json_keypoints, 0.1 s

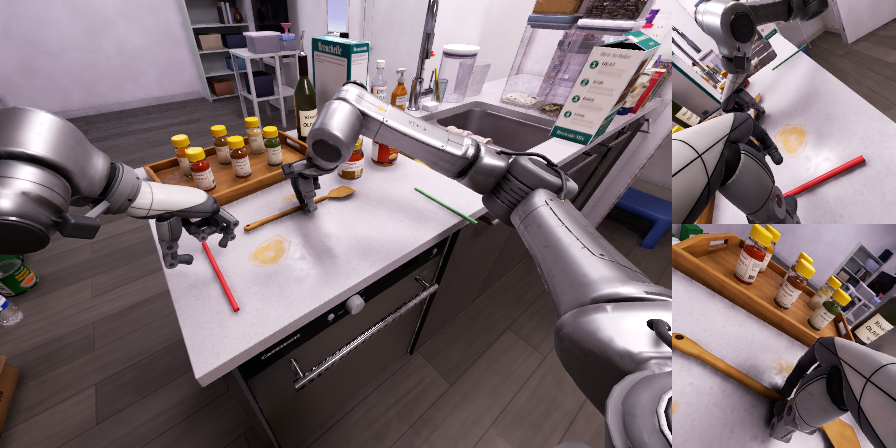R 655 -91 5, 0 -1 -100, 96 27 0, 0, tips 18 41 122, 19 64 123, 7 48 68, -11 46 61. L 500 101 54, 0 0 -100, -46 89 0, 25, tips 15 -22 122, 17 -80 124, 7 -47 80, -11 -43 71. Camera 137 -22 383, 74 -20 -64, -26 -96 0
{"right": {"points": [655.3, -90.2, 125.4, 645.5, -93.5, 5.5, 664.8, -88.2, 5.4], "thumb": [18.1, 41.3, 122.3], "index": [18.8, 63.8, 123.2], "middle": [6.9, 47.7, 67.7], "ring": [-10.8, 45.9, 60.6]}, "left": {"points": [500.2, 101.1, 173.7, 489.7, 121.0, 53.7, 510.4, 80.6, 53.8], "thumb": [15.0, -21.8, 121.9], "index": [16.7, -79.8, 123.6], "middle": [6.7, -47.0, 80.4], "ring": [-10.7, -43.3, 71.5]}}

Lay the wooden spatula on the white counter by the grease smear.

{"right": {"points": [655.8, -90.6, 124.5, 645.8, -93.9, 4.6, 665.2, -88.6, 4.5], "thumb": [18.1, 40.3, 122.3], "index": [18.8, 64.8, 123.2], "middle": [6.9, 47.2, 67.6], "ring": [-10.7, 46.0, 60.5]}, "left": {"points": [501.3, 99.5, 167.8, 490.2, 119.5, 47.9, 511.0, 78.9, 47.8], "thumb": [15.2, -21.4, 122.6], "index": [16.6, -80.1, 123.8], "middle": [6.7, -47.0, 80.5], "ring": [-10.8, -43.3, 71.6]}}
